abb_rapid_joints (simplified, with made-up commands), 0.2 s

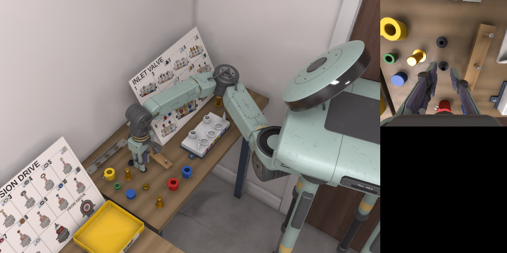R joints 50 99 -83 111 -79 93 -104, 681 48 812, 0 0 -100, -25 -97 0, 28. Torso joints 549. Base. Camera 175 967 2178, 22 -63 -75, -94 -35 2
MoveAbsJ [50.5,99.0,-82.7,111.0,-79.0,93.2,-104.1], v10, fine, tool0;
g_MoveTo 27.7;
Set_torso [549.4];
Set_base [0.0,0.0,0.0];

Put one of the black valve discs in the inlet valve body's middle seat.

MoveAbsJ [50.5,98.1,-84.0,111.5,-80.3,92.3,-103.9], v80, fine, tool0;
Set_base [-0.1,-0.2,0.0];
